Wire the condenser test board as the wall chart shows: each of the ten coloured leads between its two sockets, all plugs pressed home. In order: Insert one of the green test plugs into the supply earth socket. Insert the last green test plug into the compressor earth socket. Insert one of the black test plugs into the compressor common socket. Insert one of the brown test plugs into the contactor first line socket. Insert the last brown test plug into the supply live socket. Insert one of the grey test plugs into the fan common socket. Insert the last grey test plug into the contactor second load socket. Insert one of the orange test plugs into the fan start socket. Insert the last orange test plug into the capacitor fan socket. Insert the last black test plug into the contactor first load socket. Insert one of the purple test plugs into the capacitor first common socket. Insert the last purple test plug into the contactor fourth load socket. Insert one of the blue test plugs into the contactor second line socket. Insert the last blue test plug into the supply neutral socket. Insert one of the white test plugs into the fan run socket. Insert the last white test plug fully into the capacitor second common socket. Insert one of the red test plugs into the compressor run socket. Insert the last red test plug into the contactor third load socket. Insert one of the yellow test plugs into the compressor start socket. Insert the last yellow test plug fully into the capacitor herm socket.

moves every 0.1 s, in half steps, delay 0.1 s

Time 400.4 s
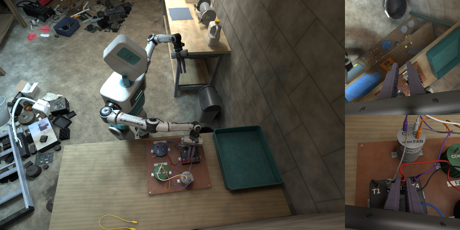C559 R553830354492579439401501514011e485763387 L540775515527582449589459481020e475760592

R500520504
R500524504
R502528505
R501532507
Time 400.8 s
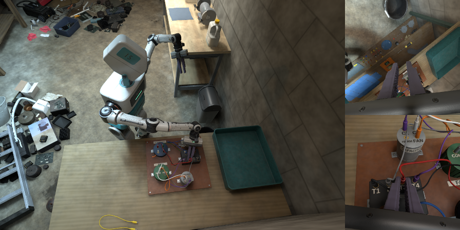C559 R553831354492578438401501514011e485764387 L539775515527582449589459481020e475760592

R501536507
R502534510
R502538510
R502542510
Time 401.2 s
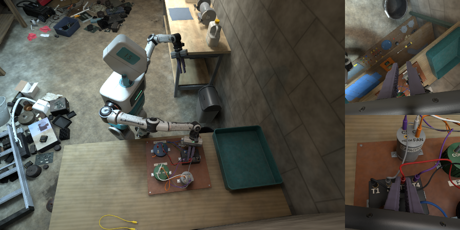C559 R553832354492577437401502515011e486766389 L539775515527582449589459481020e475760592

R501548512
R503504497500500500500
hold
hold
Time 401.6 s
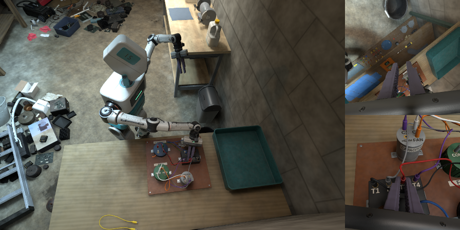C559 R553832354491577437401501515011e486766389 L540775515527582449589459481020e475760592

hold
hold
hold
R500500500500500500500
hold
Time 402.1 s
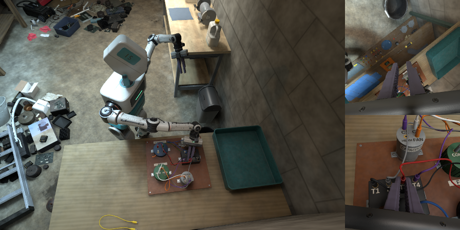C559 R553832354491577437401501515011e486766389 L540775515527582449589459481020e475760592

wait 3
R501500498500500500510
R501500498500500500509
hold
hold
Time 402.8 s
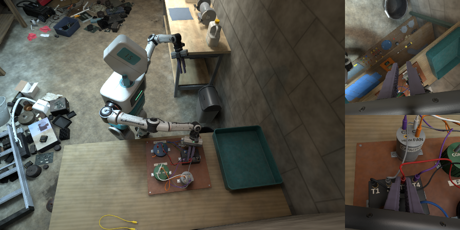C559 R553832353491577437401501515020e486766389 L540775515527582449589459481020e475760592

hold
hold
R502490510
R506472525
R508450541
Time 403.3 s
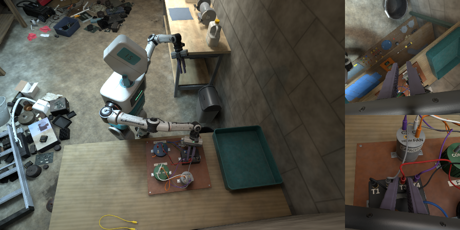C559 R554831354491577437401501515020e486766389 L540775515527582449589459481020e475760592

R508434556
R506424560501500498500
R504418554502502496500
R494414537506508492500
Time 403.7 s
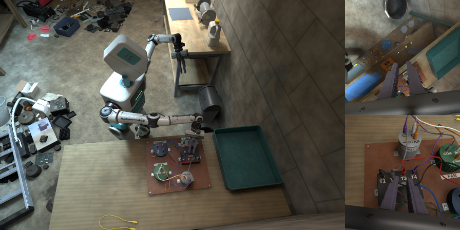C559 R555818365492577437401502515020e487759396 L540775515527582449589459481020e475760592

R483410514511514485500e481424465
R468416488513518482500
R449430473513520480500
R432446461514520478500
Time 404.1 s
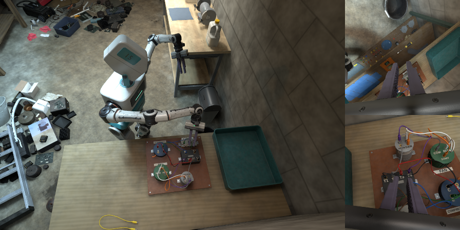C559 R552798369495582443404511524020e482744389 L540775515527582449589459481020e475760592

R422464454514518478500
R416480452516520479500e407464389
R415490449516520479500e403478398
R415496449515520481500e399492407
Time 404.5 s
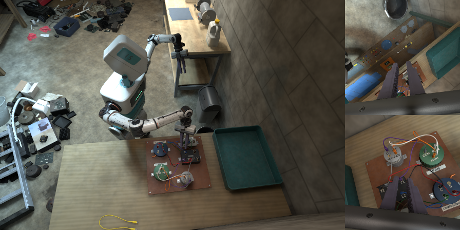C559 R533789359504588453412526541020e459731358 L540775515527582449589459481020e475760592

R416498447515520481500
R416498447516520479500
R415498449516520479500
R415498449515520481500
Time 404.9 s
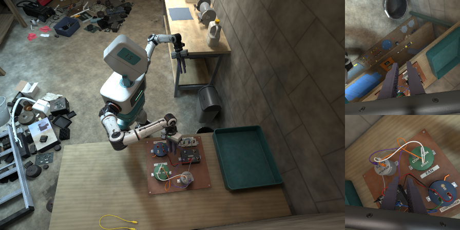C559 R517788349512591461423533554020e441733344 L540775515527582449589459481020e475760592

R418498448515520481500
R418498448513520480500e384544466
R415498449513520480500e382552476
R417496450515518481500
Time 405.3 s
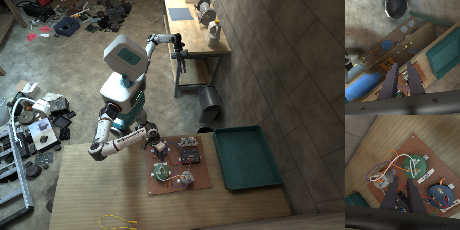C559 R499787337523592469438539568020e415741333 L540775515527582449589459481020e475760592

R417496450515518481500
R417498450513520480500
R417498450513520480500
R426496454512516483500
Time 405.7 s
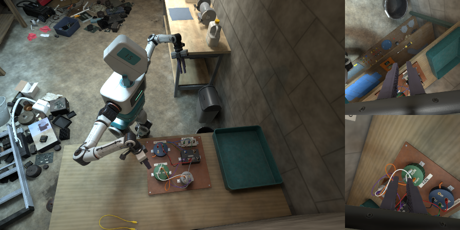C559 R480786326535590475456539581020e390758332 L540775515527582449589459481020e475760592

R440496462508512486500
R460500476506508492500
R483500490
hold
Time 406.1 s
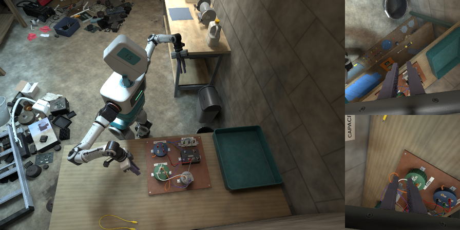C559 R467785318543588478468537587020e378771336 L540775515527582449589459481020e475760592

hold
hold
hold
R501500498
R502498496
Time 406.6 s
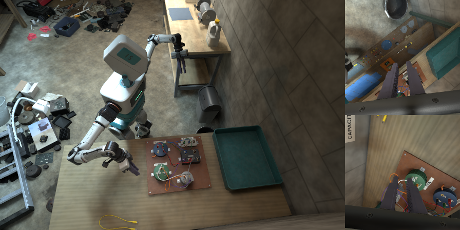C559 R467785318542588478468537587020e378771336 L540775515527582449589459481020e475760592

R504494495498500499500
R505492494
R507490490498500499500
R509486489497500497500
